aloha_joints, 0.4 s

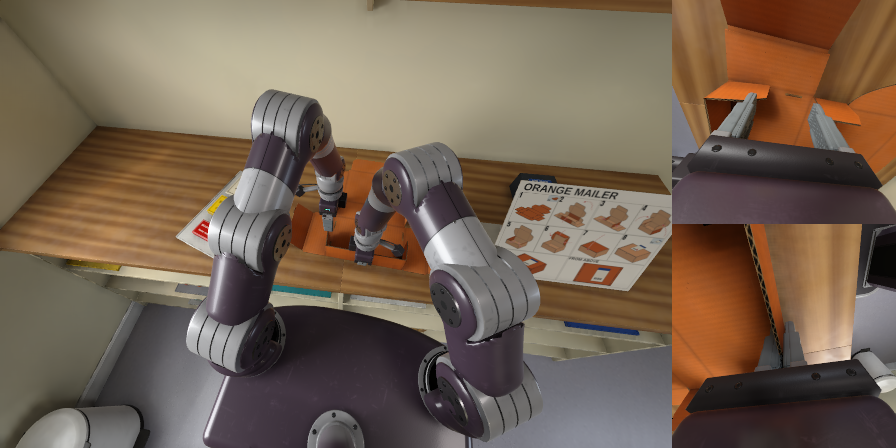R joints -32 40 26 100 -1 14 -58, 368 4 24, 1 0 -100, -100 -1 -1, 7. L joints -9 46 4 103 0 27 -79, 468 126 81, 0 0 -100, 100 2 0, 73. Torso joints 763. Base. Head 12 58. Camera 10 15 785, 52 11 -85, 21 -98 0
[-0.154, 0.805, 0.073, 1.798, -0.008, 0.463, -1.386, 0.78, -0.563, 0.693, 0.459, 1.741, -0.012, 0.237, -1.007, 0.08, 0.763, 0.000, 0.000, 0.000, 0.207, 1.006]

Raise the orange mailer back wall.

[-0.115, 0.861, 0.003, 1.625, -0.007, 0.644, -1.435, 1.00, -0.599, 0.695, 0.471, 1.749, -0.014, 0.219, -0.975, 0.00, 0.763, 0.000, 0.000, 0.000, 0.207, 1.006]
